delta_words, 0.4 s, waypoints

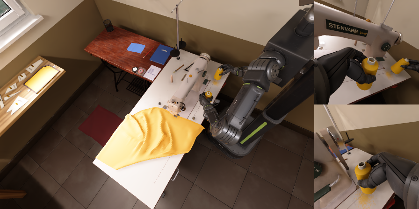R 348 1083 822, -82 58 0, 0 0 100, 41, tips 13 12 105, 18 65 105, 4 67 105, -11 64 102, -23 61 92. L 227 1052 600, 52 51 69, 81 -5 -58, 41, tips 14 -12 105, 18 -64 105, 3 -66 105, -11 -63 102, -23 -61 92. Base. Camera 1945, -11 88 46, 99 12 0

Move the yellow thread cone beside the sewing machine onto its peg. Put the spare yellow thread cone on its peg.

R left 31 up 32 away 80 tipright 1 close 15t501523495i499487498m500492499r500497500l500500500 L right 29 up 100 away 61 tipaway 7 cw 11 tipright 10 close 14t499477495i500512498m500508498r500503499 B500500500
